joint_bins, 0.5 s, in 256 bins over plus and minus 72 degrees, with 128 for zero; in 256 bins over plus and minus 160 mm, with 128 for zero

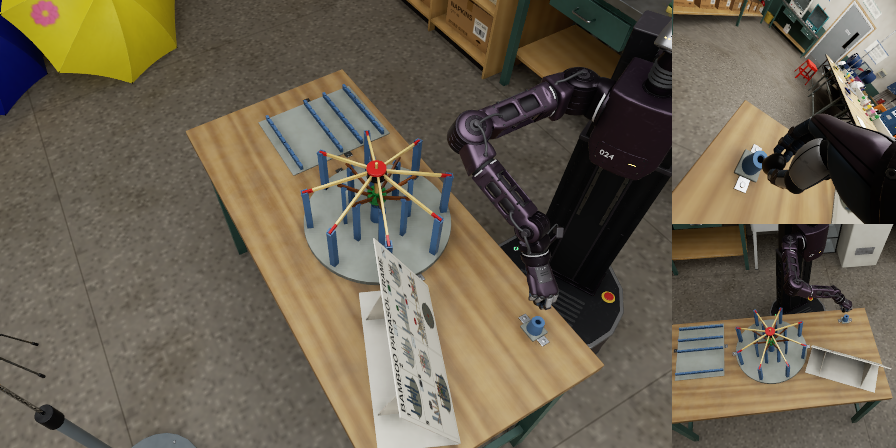R joints 92 33 -114 108 62 -35 36, 477 5 112, 0 0 -100, 57 82 0, 17, tips 13 23 104, 20 53 106, 5 51 105, -8 36 47, -18 35 43. Torso joints 657. Base. Camera 1234 43 1310, -44 -39 -81, -61 79 -6

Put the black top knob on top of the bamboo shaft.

144 163 121 143 145 127 109 7 128 128 128 128 128 128 128 128 128 128 128 128 128 128 128 132 128 128 128
